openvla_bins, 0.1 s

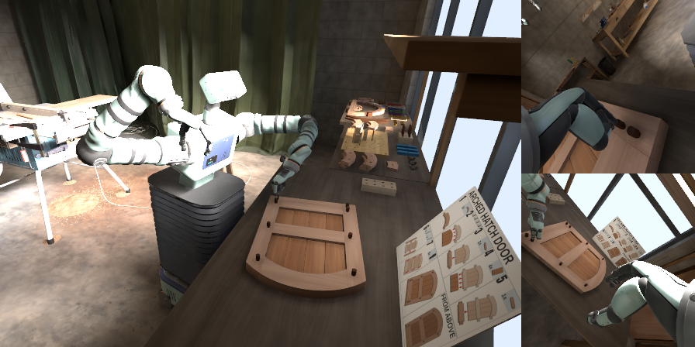R -179 -67 821, -1 90 43, 96 13 -25, 59, tips 12 3 104, 18 75 105, 3 75 105. L 63 91 1169, -10 94 33, 65 -19 73, 0, tips 17 -37 67, 15 -38 104, 5 -36 62. Base. Camera 641, 1 -90 -43

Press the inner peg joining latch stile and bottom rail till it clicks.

128 128 128 128 128 128 184 128 128 128 128 128 128 128 128 128 128 129 129 128 128 128 0 128 128 128 128 128 128 128 128 128 128 128 128
